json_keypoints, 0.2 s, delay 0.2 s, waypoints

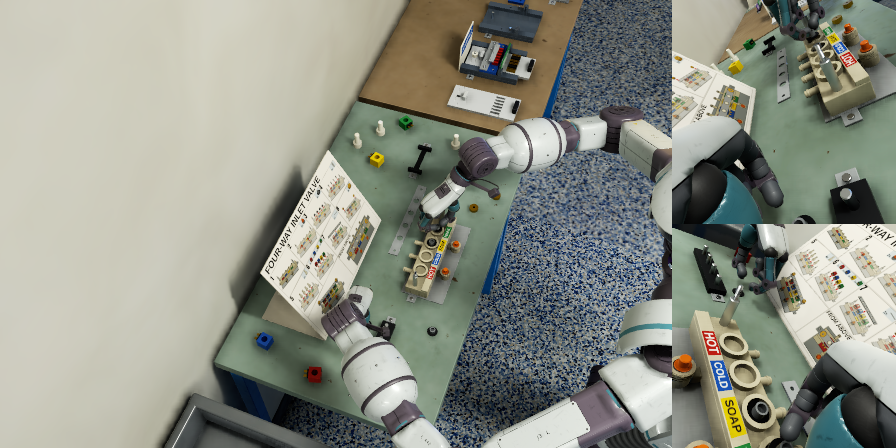R 658 -181 56, 2 3 -100, 70 71 4, 1, tips 24 41 134, 27 70 136, 8 54 83. L 747 158 26, 1 -2 -100, -27 96 -2, 13, tips 24 -35 133, 26 -82 135, 9 -55 93. Base. Camera 334 975 1772, 28 -50 -82, -91 -40 -7
{"right": {"points": [655.5, -183.7, 175.8, 651.2, -188.0, 55.5, 665.7, -173.1, 56.2], "thumb": [24.2, 41.1, 133.7], "index": [27.0, 70.3, 136.2], "middle": [8.4, 54.5, 82.8]}, "left": {"points": [746.3, 160.1, 146.3, 742.8, 173.5, 25.9, 751.5, 141.7, 26.7], "thumb": [24.0, -34.7, 133.1], "index": [25.8, -81.7, 135.4], "middle": [8.9, -54.5, 92.6]}, "base": [0.0, 0.0, 0.000]}

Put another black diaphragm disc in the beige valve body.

{"right": {"points": [655.5, -184.0, 171.8, 651.5, -187.7, 51.5, 665.4, -173.4, 52.2], "thumb": [24.4, 44.7, 132.0], "index": [27.3, 66.8, 134.4], "middle": [8.4, 54.5, 83.0]}, "left": {"points": [738.7, 156.5, 132.3, 735.3, 170.5, 12.0, 744.3, 138.2, 12.6], "thumb": [24.1, -34.2, 133.1], "index": [25.2, -81.5, 135.3], "middle": [8.9, -54.5, 91.9]}, "base": [-0.6, -0.1, 0.000]}
